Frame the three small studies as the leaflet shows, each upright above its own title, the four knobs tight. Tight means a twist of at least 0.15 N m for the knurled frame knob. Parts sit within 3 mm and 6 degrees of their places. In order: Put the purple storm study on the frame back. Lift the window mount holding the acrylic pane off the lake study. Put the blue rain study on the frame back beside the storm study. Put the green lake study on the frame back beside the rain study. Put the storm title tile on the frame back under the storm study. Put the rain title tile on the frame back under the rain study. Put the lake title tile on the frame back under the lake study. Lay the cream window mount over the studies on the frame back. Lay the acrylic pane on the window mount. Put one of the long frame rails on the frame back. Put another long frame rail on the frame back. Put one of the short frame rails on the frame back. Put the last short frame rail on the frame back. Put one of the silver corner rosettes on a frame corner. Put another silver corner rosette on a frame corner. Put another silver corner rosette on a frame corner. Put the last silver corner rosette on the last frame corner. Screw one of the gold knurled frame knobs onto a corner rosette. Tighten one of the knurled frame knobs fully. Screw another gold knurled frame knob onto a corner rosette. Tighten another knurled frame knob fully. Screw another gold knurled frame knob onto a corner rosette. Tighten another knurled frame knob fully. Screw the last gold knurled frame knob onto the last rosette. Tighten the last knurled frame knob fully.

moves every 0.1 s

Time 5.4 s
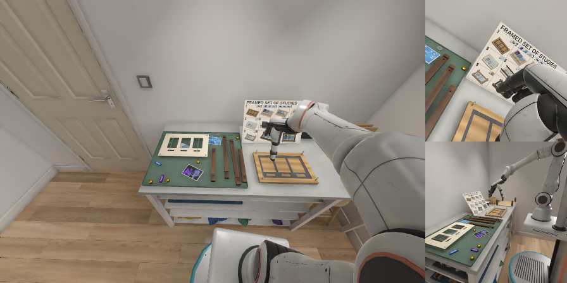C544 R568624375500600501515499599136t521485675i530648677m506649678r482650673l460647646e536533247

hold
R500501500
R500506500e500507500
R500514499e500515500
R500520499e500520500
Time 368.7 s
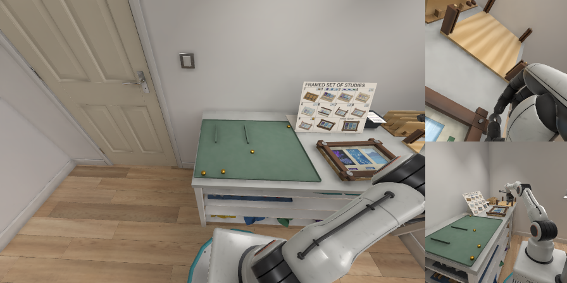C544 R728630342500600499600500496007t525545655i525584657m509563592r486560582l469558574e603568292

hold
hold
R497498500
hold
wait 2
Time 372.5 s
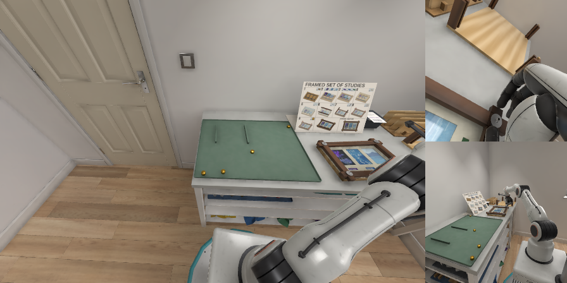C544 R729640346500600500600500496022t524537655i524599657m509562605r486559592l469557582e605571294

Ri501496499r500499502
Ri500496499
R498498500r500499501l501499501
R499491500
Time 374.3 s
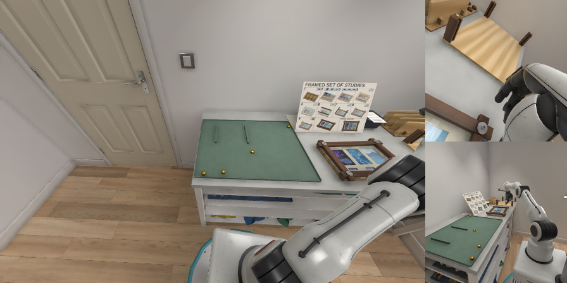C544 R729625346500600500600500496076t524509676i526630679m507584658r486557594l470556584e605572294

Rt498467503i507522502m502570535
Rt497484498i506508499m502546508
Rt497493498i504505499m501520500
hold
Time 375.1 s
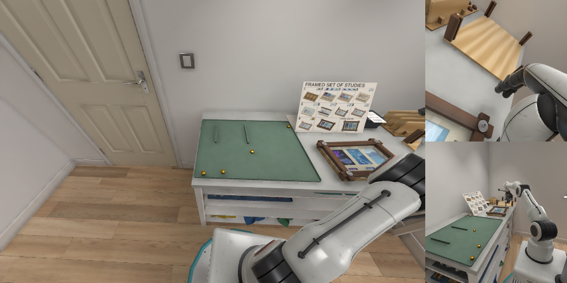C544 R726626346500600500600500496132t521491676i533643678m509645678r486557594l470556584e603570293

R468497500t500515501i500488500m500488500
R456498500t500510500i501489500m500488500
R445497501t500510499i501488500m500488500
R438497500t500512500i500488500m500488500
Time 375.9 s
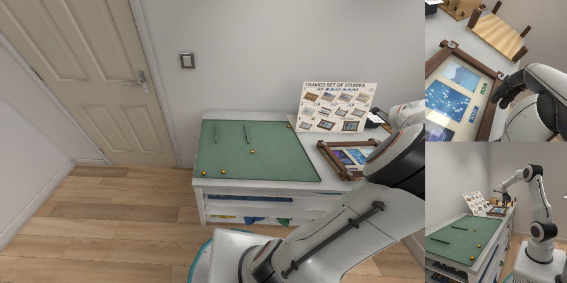C544 R679625347502600501600498496070t521521677i534611678m509613678r486557594l470556584e569540281

R434499500t500509500i500488500m500488500
R434499500t500509500i500488500m500488500
R434498501t500509500i500494500m500488500
R436498501t500510500i500494500m500495500
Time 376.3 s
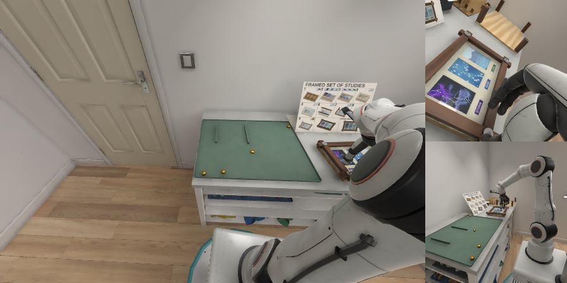C544 R651625348502600501600498496044t521532677i534599678m509597678r486557594l470556584e552534271

R435499501t500503500m500496500
R435499501t500504500
R435499501i500498500m500498500
R434499501t500501500i500499500
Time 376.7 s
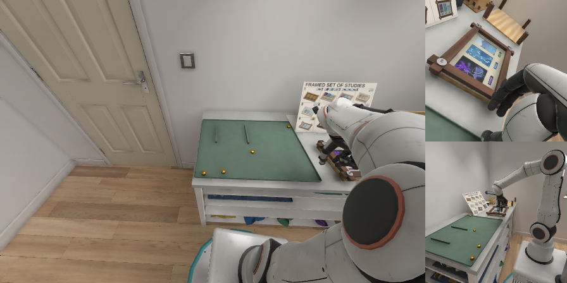C544 R626625348502600501600498496037t521537677i534595678m509595678r486557594l470556584e541532260

R435499502t500501500
R436499502
R435499502
R435500502
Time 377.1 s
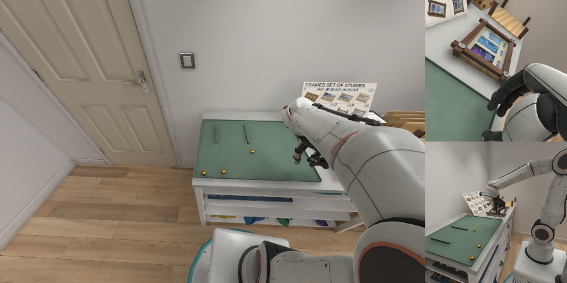C544 R599625349502600501600498496036t521537677i534595678m509595678r486557594l470556584e538532249

R434500502
R435499502499500502500
R435499502
R435500502
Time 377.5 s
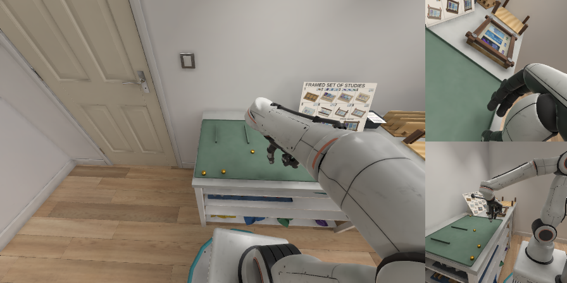C544 R571624349503600501600497495036t521537677i534595678m509595678r486557594l470556584e541533247

R435500502
R435500502
R434500502
R434500502
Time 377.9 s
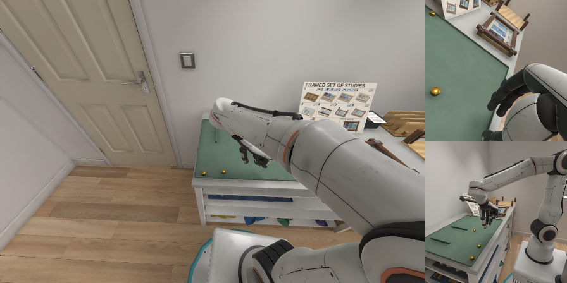C544 R539625350502600501600498495036t521537677i534595678m509595678r486557594l470556584e542532254

R437500501
R440502501
R449506501
R462511501
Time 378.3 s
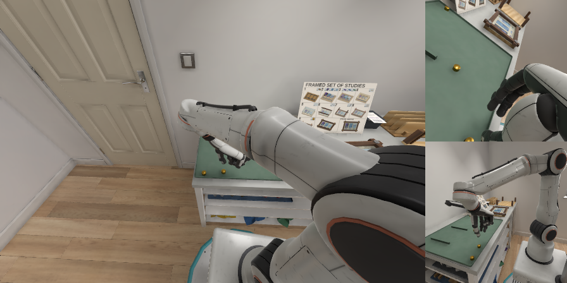C544 R516627350502600500600498495036t521537677i534595678m509595678r486557594l470556584e537532264

R478512501
R490510501
R498505500
hold
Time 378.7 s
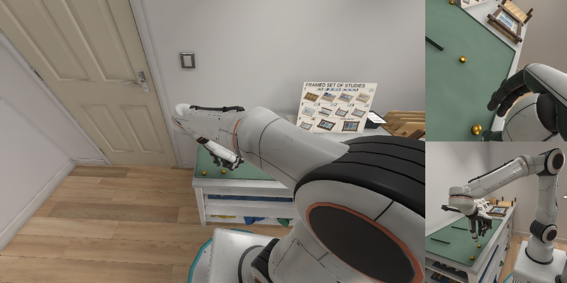C544 R512630350500600500600500496036t521537677i534595678m509595678r486557594l470556584e534533268

hold
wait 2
R501500500
R502500500
hold
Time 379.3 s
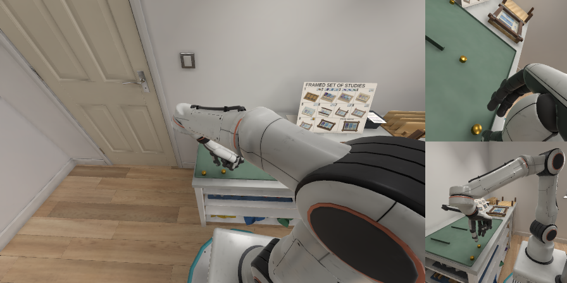C544 R512630350500600500600500496036t521537677i534595678m509595678r486557594l470556584e534533268

hold
hold
R500505500
R499512501
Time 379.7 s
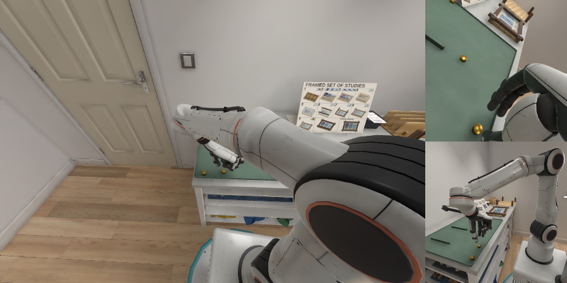C544 R512632351500600500600500495036t521537677i534595678m509595678r486557594l470556584e534533268

R498520502
R498523502
R499522502
R500518501
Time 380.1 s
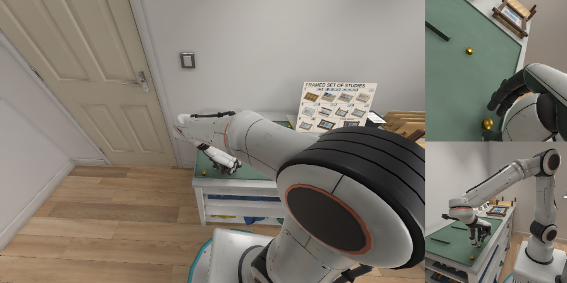C544 R511642352500600500600500495036t521537677i534595678m509595678r486557594l470556584e531534272

R500512500
R501506499
R501502499
hold
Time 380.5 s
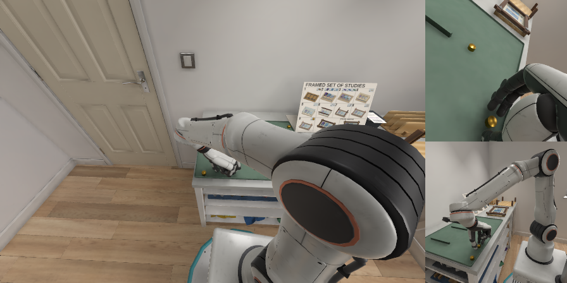C544 R511644352500600500600500496036t521537677i534595678m509595678r486557594l470556584e530534273

hold
Rt500503500i500497500m500498500
Rt500506500i500495500m500495500
Ri500494500
Rt500505500i500494500m500495500
